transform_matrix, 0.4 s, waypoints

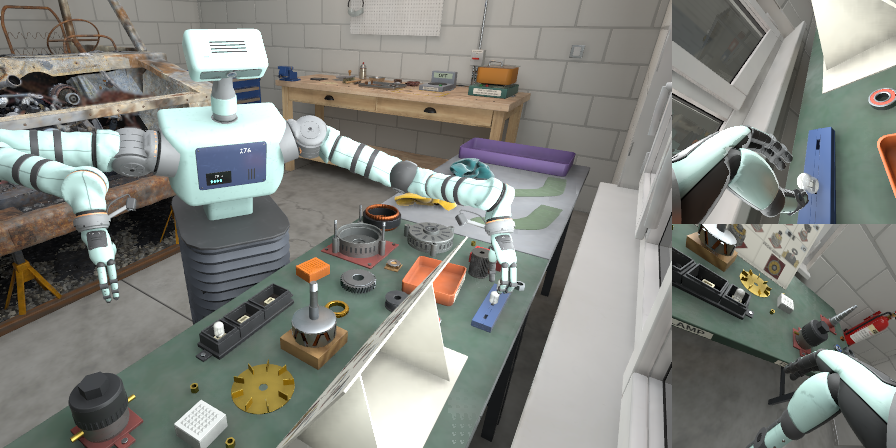R 374 -320 114, -12 0 -99, 99 0 -12, 81, tips 13 -10 103, 18 89 104, 3 90 105. L 674 473 72, 0 0 -100, -97 26 0, 34, tips 12 -16 104, 19 -62 105, 5 -62 105. Base. Camera 1235 -213 606, -81 39 -43, 43 90 1
right matrix: -0.002 0.993 -0.121 0.374 1.000 0.002 0.001 -0.320 0.001 -0.121 -0.993 0.114; gripper: 0.081; thumb: 0.013 -0.010 0.103; index: 0.018 0.089 0.104; middle: 0.003 0.090 0.105
left matrix: -0.258 -0.966 -0.001 0.674 -0.966 0.258 -0.001 0.473 0.002 0.001 -1.000 0.072; gripper: 0.034; thumb: 0.012 -0.016 0.104; index: 0.019 -0.062 0.105; middle: 0.005 -0.062 0.105
base: 0.000 0.000 0.000

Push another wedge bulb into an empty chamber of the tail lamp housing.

right matrix: -0.002 0.993 -0.122 0.374 1.000 0.002 0.001 -0.320 0.001 -0.122 -0.993 0.114
left matrix: -0.257 -0.966 -0.001 0.674 -0.966 0.257 -0.003 0.473 0.003 0.000 -1.000 0.044; gripper: 0.007; thumb: 0.014 -0.031 0.101; index: 0.019 -0.055 0.104; middle: 0.005 -0.055 0.103
